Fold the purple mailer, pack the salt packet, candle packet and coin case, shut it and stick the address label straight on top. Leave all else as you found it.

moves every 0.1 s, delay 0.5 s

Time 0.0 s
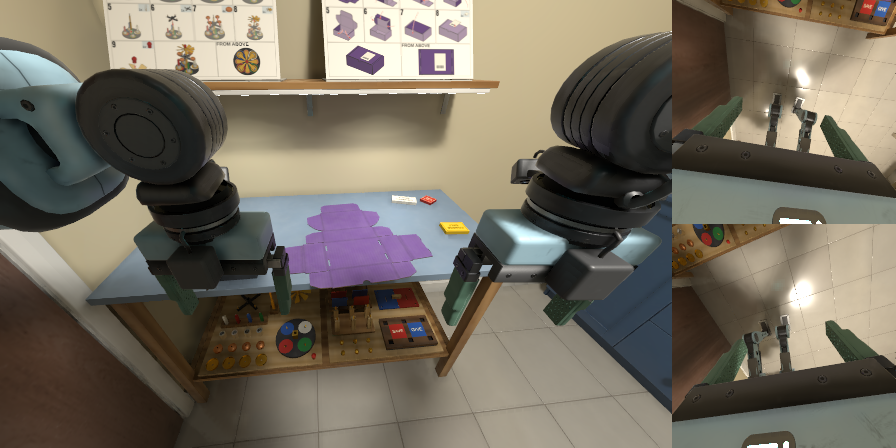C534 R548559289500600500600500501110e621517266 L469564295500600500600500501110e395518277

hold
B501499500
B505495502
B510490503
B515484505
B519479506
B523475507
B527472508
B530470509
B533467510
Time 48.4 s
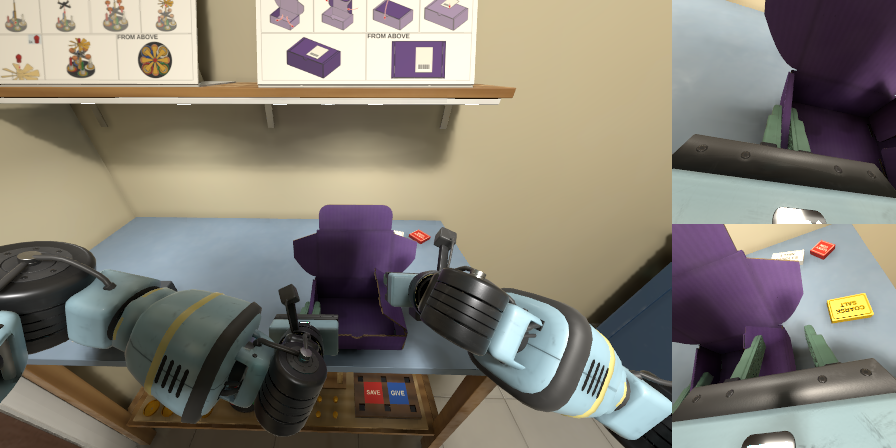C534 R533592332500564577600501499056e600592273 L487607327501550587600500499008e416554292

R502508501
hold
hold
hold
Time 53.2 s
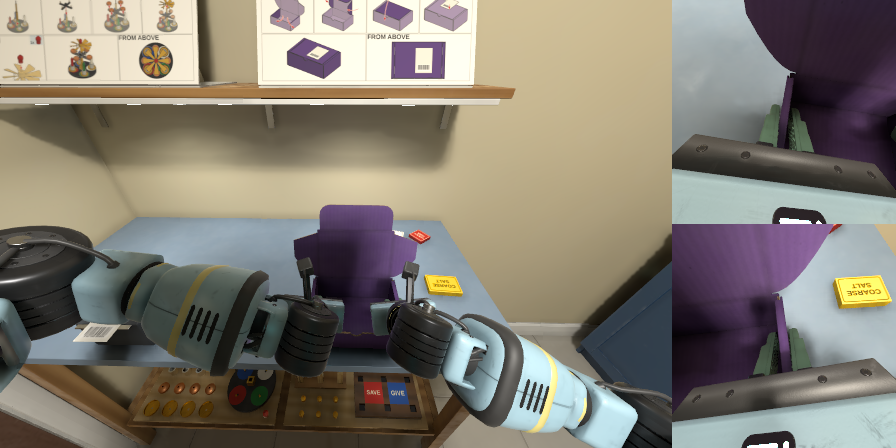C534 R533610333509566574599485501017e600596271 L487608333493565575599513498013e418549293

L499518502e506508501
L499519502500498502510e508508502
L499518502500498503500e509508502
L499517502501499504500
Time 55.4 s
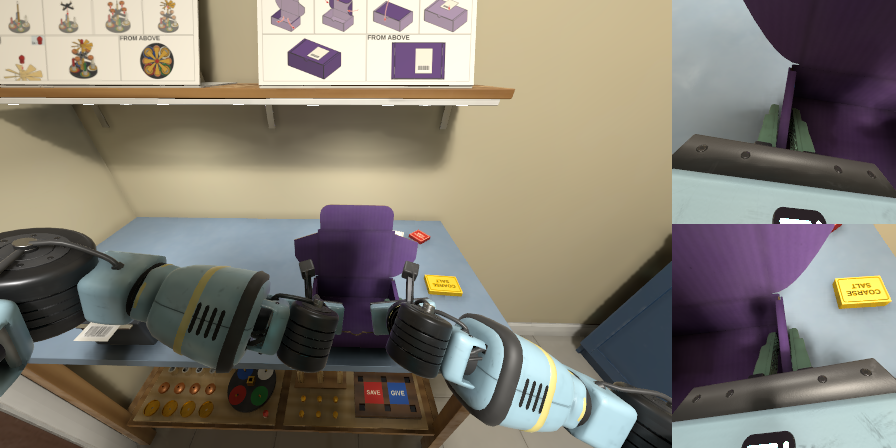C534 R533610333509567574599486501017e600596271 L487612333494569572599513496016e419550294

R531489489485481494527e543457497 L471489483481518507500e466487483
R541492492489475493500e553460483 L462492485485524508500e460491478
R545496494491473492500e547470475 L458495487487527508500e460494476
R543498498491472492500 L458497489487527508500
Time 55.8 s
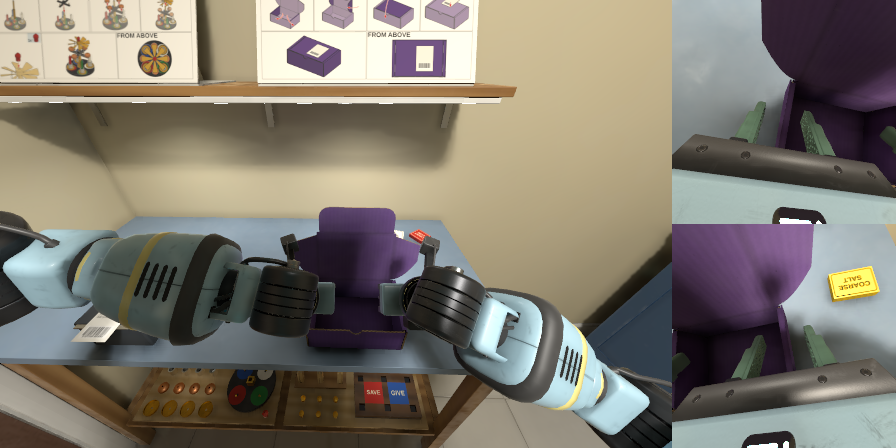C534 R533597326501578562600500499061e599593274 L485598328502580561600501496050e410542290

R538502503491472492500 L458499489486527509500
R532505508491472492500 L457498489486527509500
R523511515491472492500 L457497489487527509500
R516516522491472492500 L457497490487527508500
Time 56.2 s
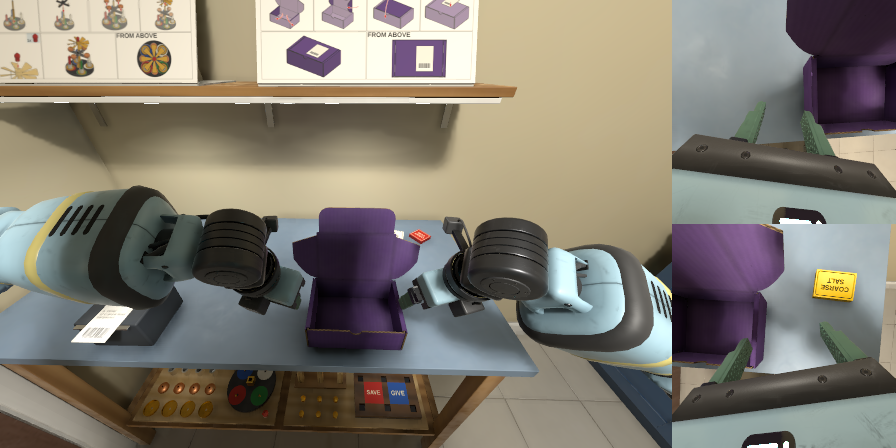C534 R548592322493590544595492530095e614576273 L472593320507593536594506466050e396536283

R509520529492472492500 L465498492489522507500e489498489
R505522534492472492500 L475499494492516505500e495496494
R502524536491472492500 L487500497496509503500
R501523535492473492500
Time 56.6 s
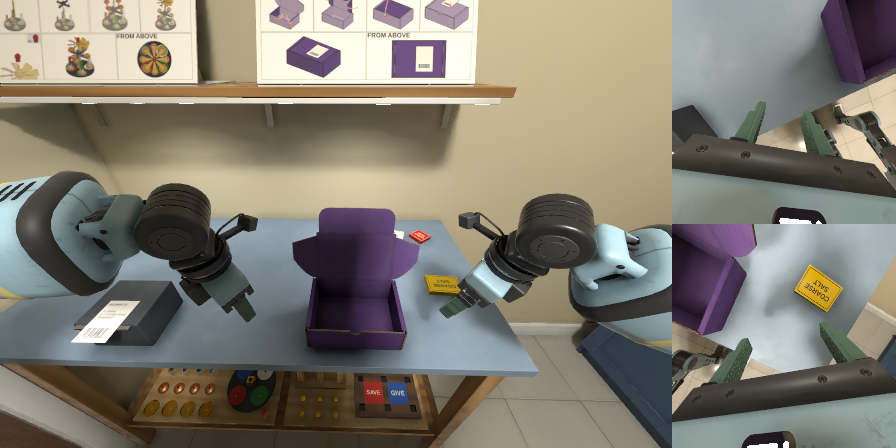C534 R564594325489596525569489571095e625569265 L451592314504599511568505427050e381536272

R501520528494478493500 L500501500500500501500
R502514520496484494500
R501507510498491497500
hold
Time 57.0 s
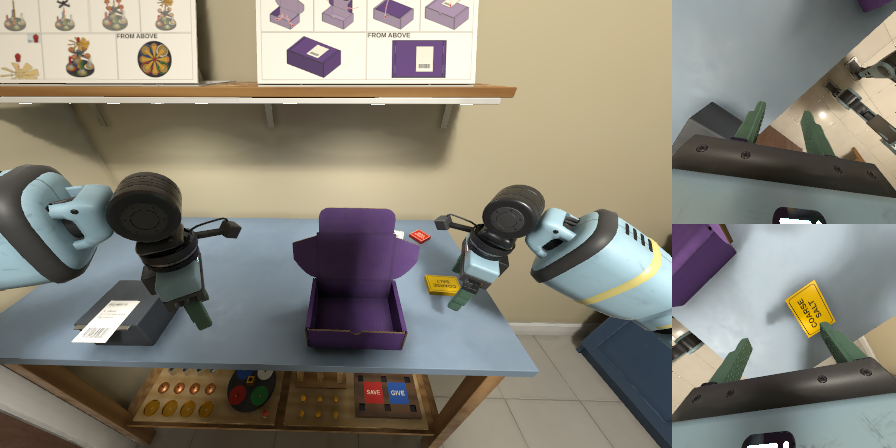C534 R566602337492599510538494592095e619569272 L440591312499600499548499412050e378535269

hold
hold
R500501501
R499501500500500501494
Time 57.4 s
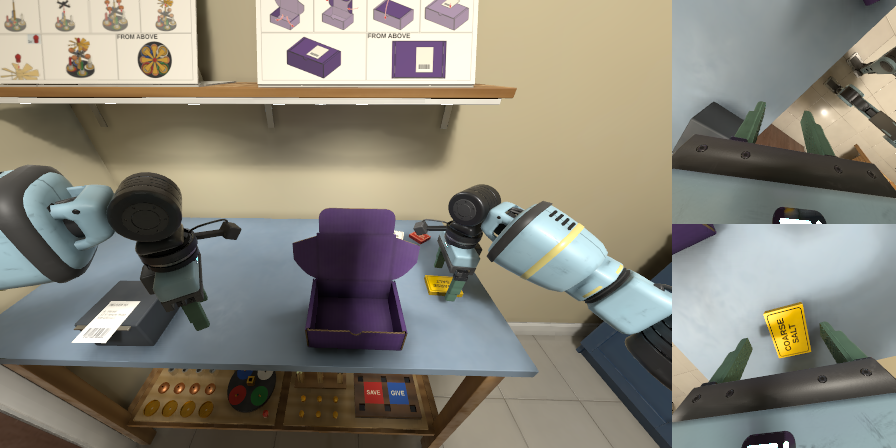C534 R567609348500600499508501600095e605567282 L440591312498600499548500412050e378535268

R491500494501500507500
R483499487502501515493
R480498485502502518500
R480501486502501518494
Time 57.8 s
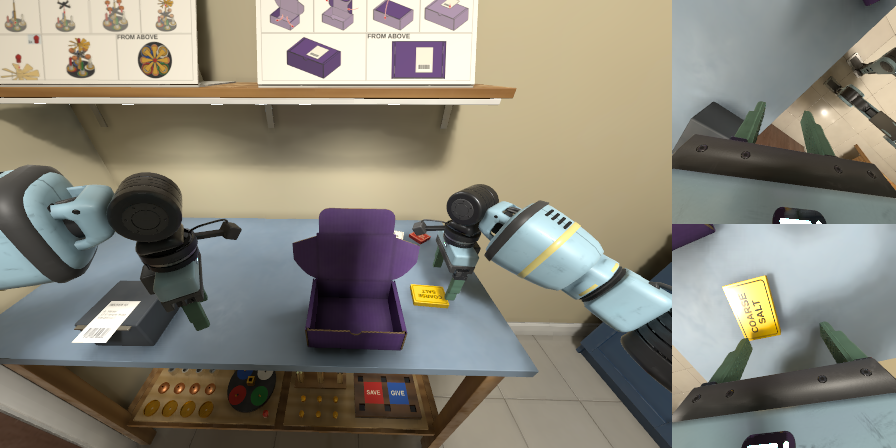C534 R567609348500600500508500600095e605567282 L440591312498600499548500412050e378535269

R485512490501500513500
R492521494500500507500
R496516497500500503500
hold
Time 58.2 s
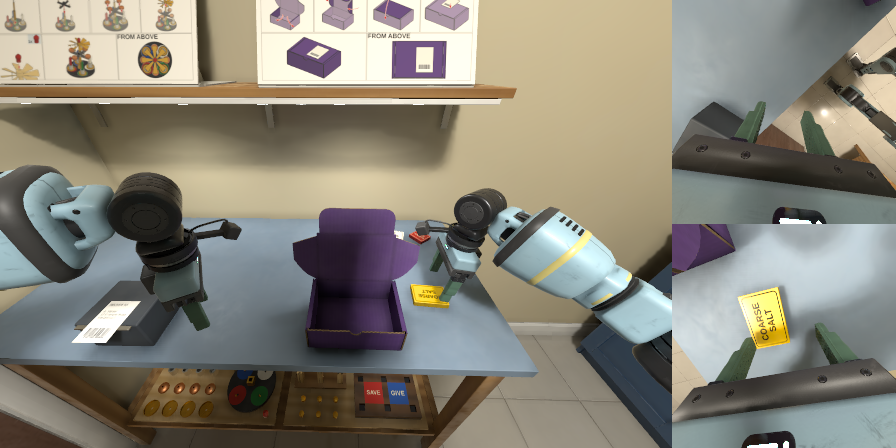C534 R562609345485599501509500600083e608570280 L440591312498600499548500412050e378535269

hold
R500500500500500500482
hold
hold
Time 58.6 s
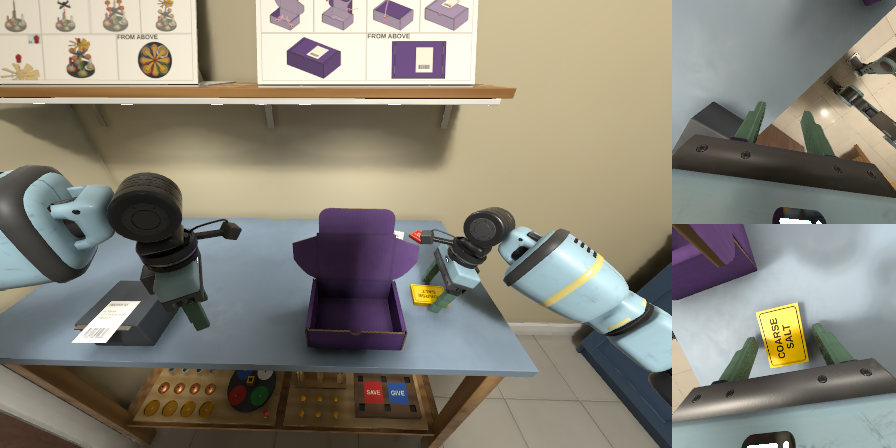C534 R557615341470595503510500600077e612577274 L440591312498600499548500412050e378535268

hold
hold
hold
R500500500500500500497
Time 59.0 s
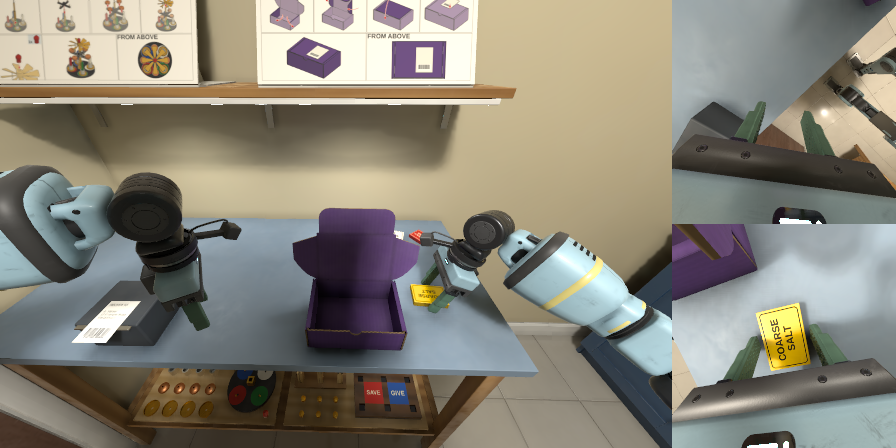C534 R557615341469595503510500600062e613577274 L440591312498600499548500412050e378535269

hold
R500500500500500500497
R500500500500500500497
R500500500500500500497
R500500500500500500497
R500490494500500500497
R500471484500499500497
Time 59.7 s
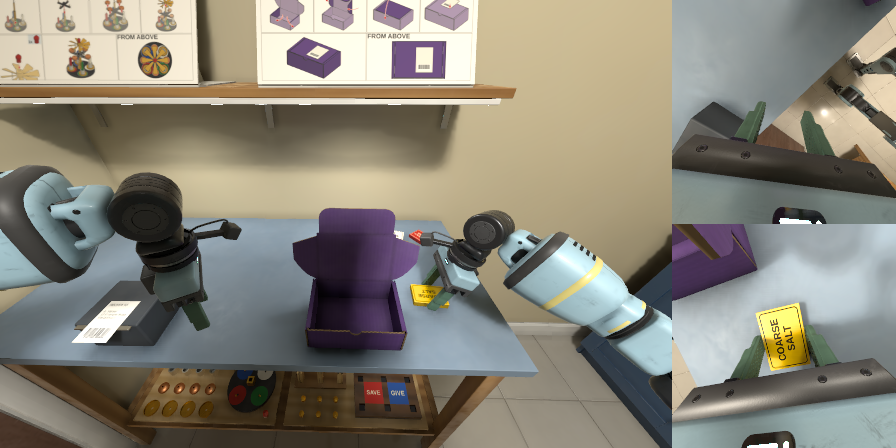C534 R557615341469595503510500600055e613577274 L440591312498600499548500412050e378535269

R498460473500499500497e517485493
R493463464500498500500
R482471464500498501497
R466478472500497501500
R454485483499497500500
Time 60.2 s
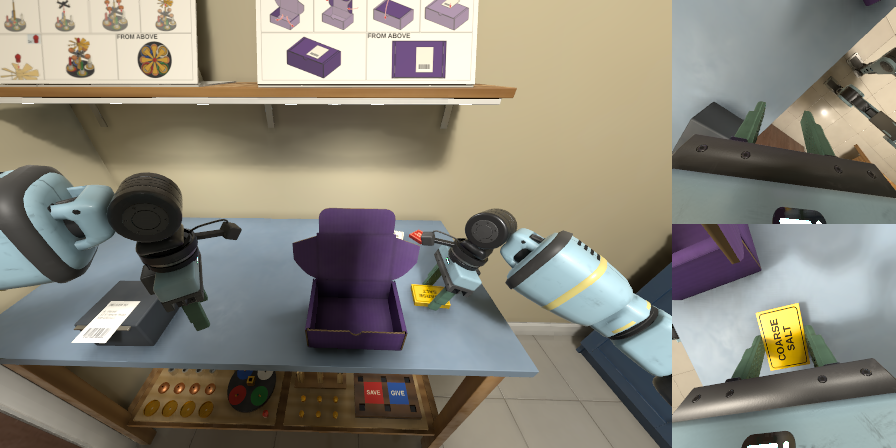C534 R557610337469595503509500600054e615575272 L440591312498600499548500412050e378535268

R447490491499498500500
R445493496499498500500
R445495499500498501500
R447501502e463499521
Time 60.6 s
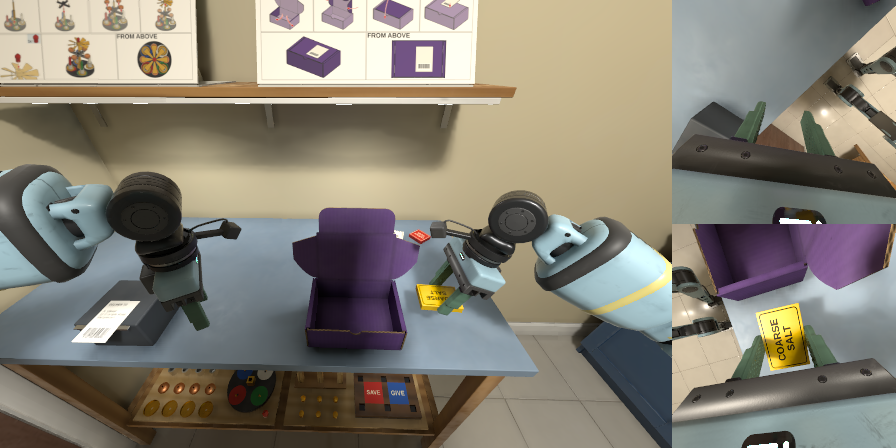C534 R549597323469595503506499600054e618571271 L440591312498600499548500412050e378535269

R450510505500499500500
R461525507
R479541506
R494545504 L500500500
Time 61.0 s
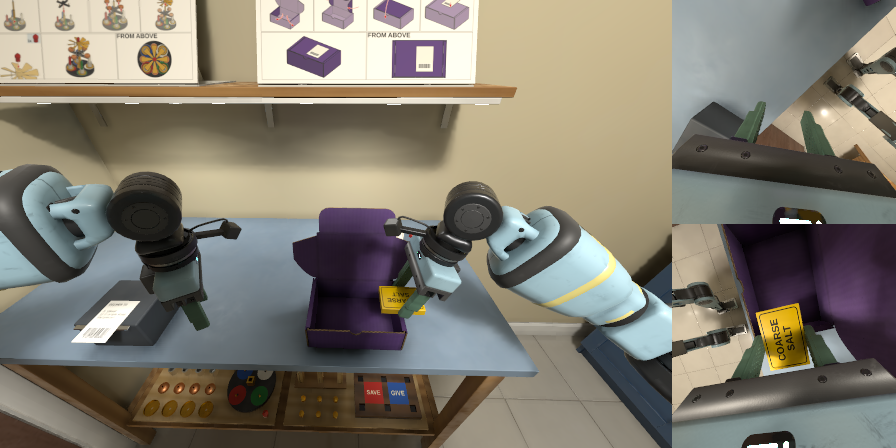C534 R526593321469595501503500600054e603572282 L440591311498600499548500412050e378535269

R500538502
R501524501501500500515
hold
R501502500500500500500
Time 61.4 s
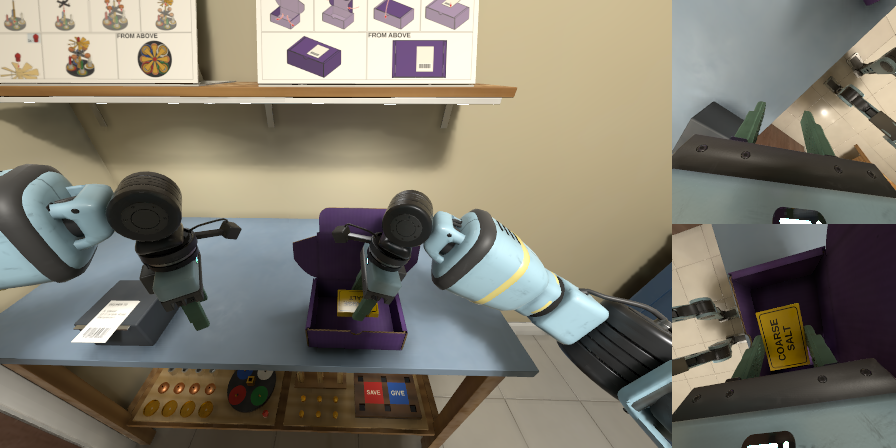C534 R510603323470595500502500600054e590576286 L440591311498600499548500412050e379535268

hold
R500488499
R500467498
R505453496
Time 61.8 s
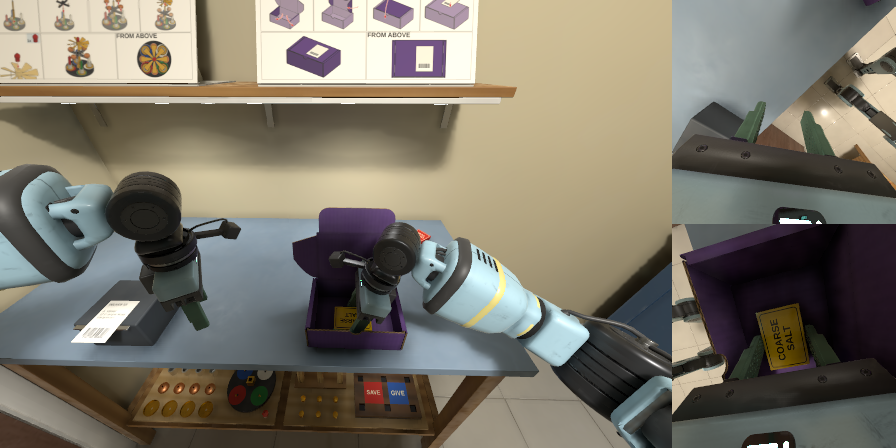C534 R509614324469595501502500600065e590581284 L440591311498600499548500412050e378535268

R514453494
R528464493500500501516
R541479492e535489488
R549491493499502500500
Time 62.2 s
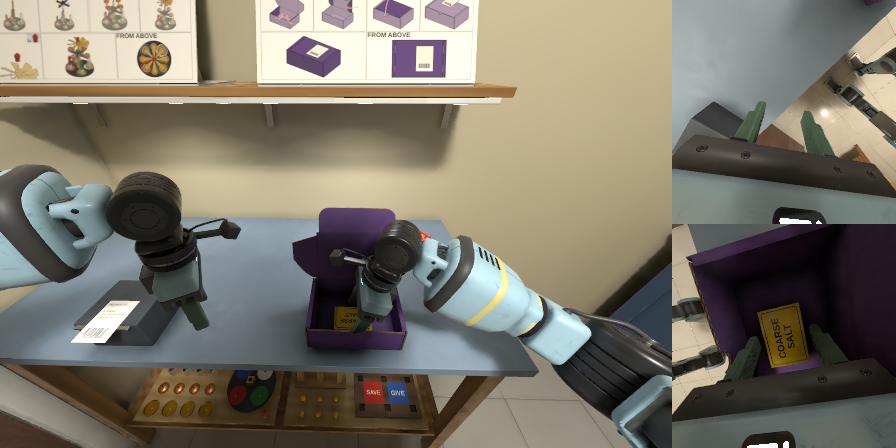C534 R509611323469595501502500600069e590580284 L440591311498600499548500412050e378535268

R551496495500505501500
R551499497500506501500
R552499499500507501500
R552500501500508502500
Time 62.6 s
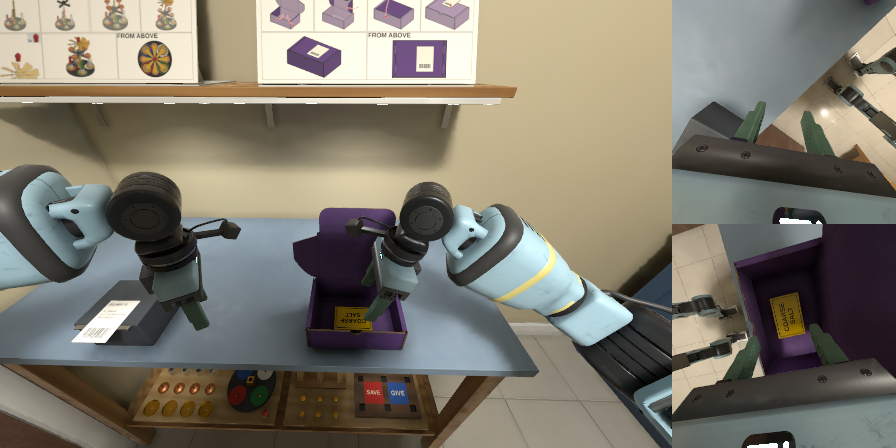C534 R521593320469595501502500600084e600572284 L440591311498600499548500412050e378535268

R552500505500508502500
R546500515501508502500
R536500530501509502500
R524500542500510501500
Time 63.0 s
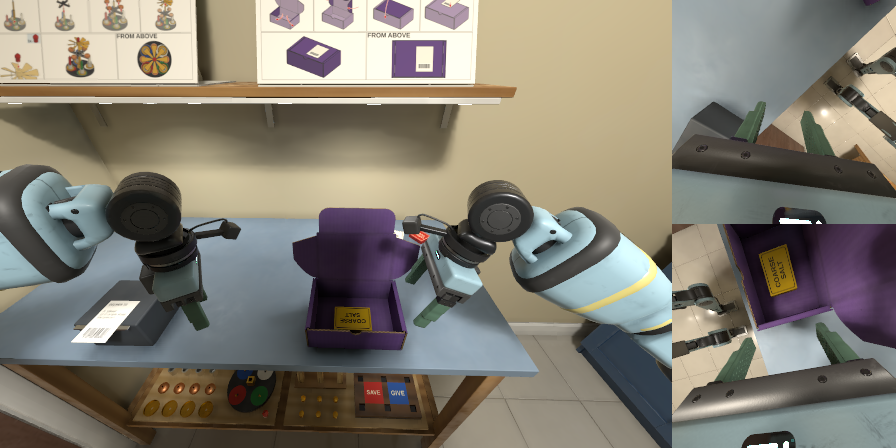C534 R540591319468595503510500600085e613571276 L440591311498600499548500412050e378535268

R512499550500509501500
R505499552501508501500e477494526 L504500490500502500500
R503500553501508501500e474492527 L513500471500506500500
R504499553501508502500e471489528 L519500458500509500500
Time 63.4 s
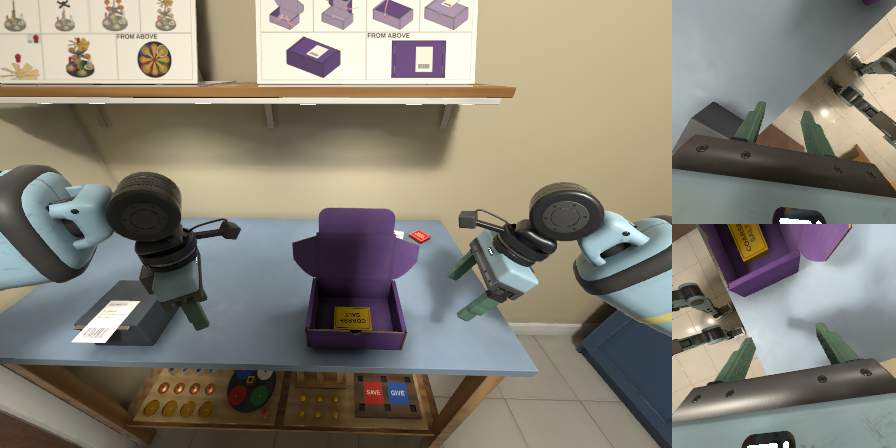C534 R563591326465593509524499597085e626569264 L440591312498600499548500412050e378535269

R504499554501508502500 L520500454500510500500
R502499542501506501500 L516500465500508500500
R500500520 L507500483
R500500505501501499500 L502500496
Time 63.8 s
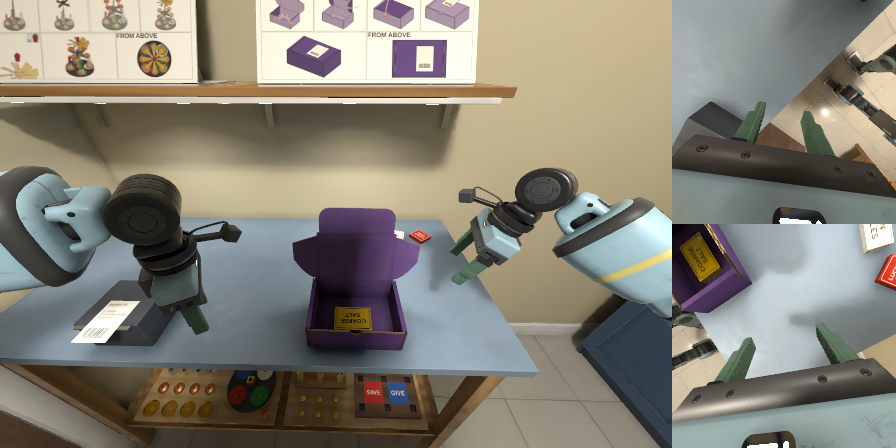C534 R567591348464592514536500593085e617567274 L443591306498600499544500410050e378535268

L500500499
hold
hold
B501500501
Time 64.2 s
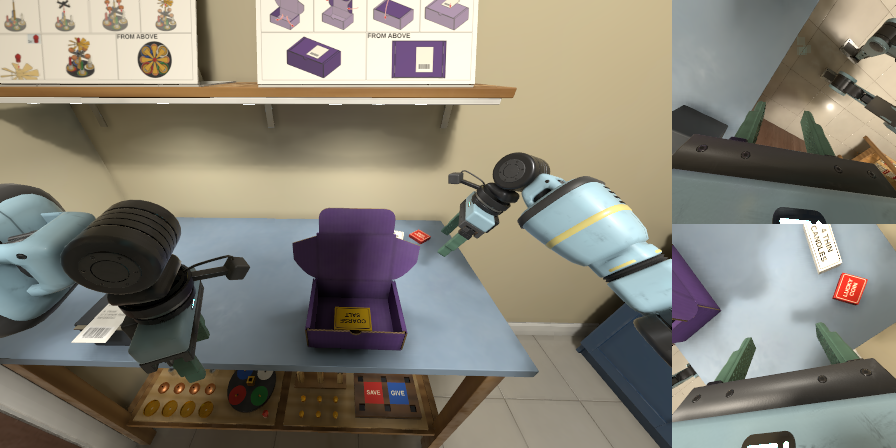C534 R568590364462591517543501590085e607563282 L449591292498600500534501406050e378534268

B509497507
B523494517
B538490528
B548488535
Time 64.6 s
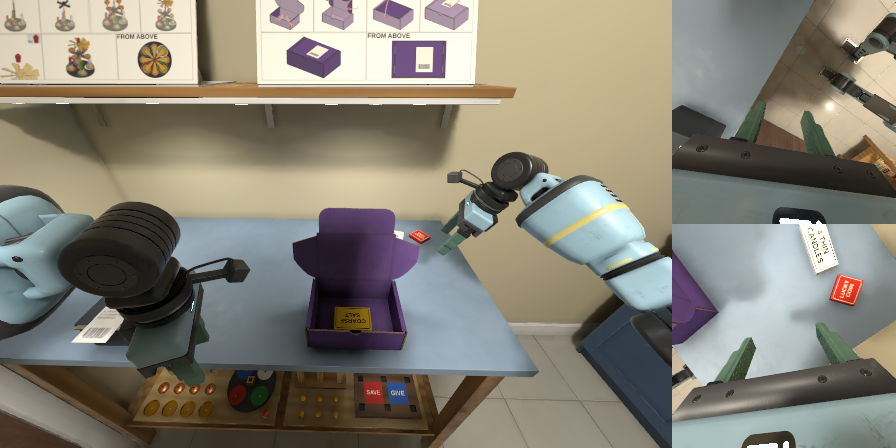C534 R568590364463591518544500590085e606563283 L449591292498600499534500406050e378534268

B550488537
R499500500 B544489534
B532491525
B516496512
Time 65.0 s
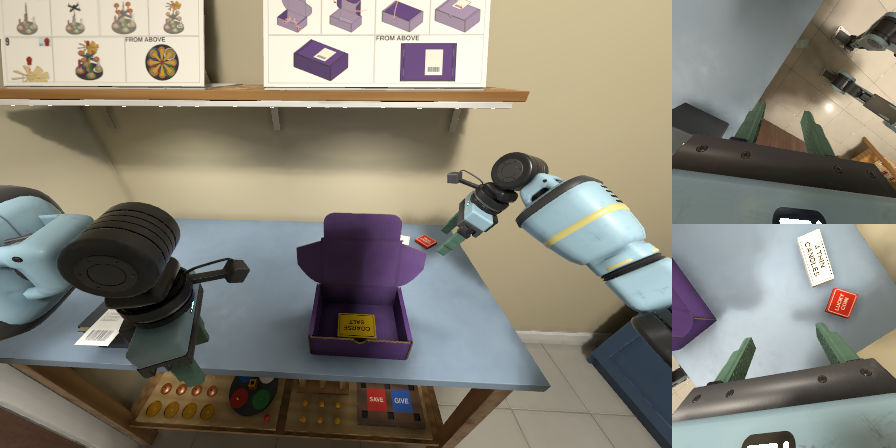C534 R568590365463591518544500590085e606563284 L449591292498600500534501406050e378535268

hold
hold
hold
hold
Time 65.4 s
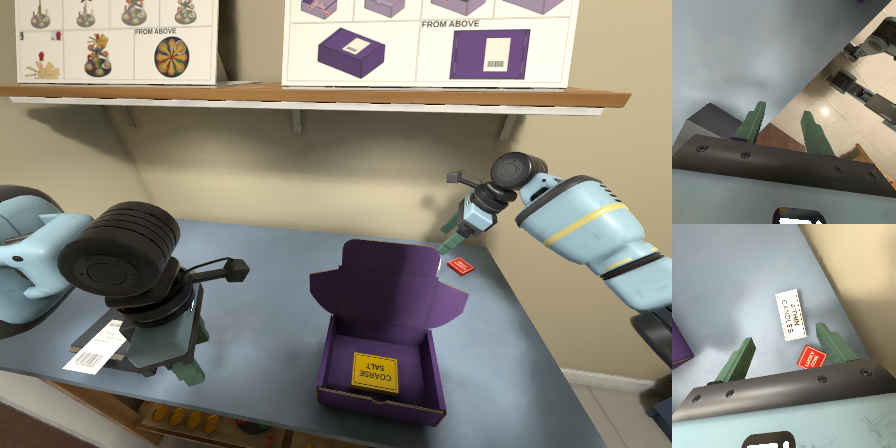C534 R567591364463591517543500590085e606563282 L449591291498600499534500406050e377534267

hold
hold
hold
hold
